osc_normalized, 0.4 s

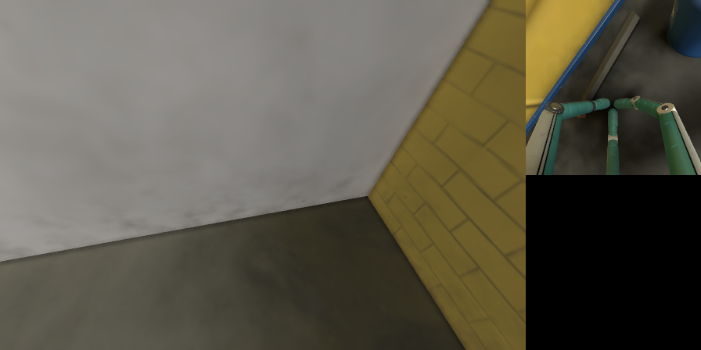R 775 -55 972, 42 -6 -91, -91 -5 -42, 7, tips 0 -13 199, 8 4 198, -7 3 198. Base. Camera 2137 -1655 1567, -22 -62 -75, -94 33 1

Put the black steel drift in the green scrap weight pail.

[0.009, -0.006, 0.137, 0.000, 0.000, 0.000, 0.50, 0.000, -0.068, -0.004, 0.084, 0.055, -0.002, -0.088, 0.055, -0.003, 0.000, 0.000, 0.000]
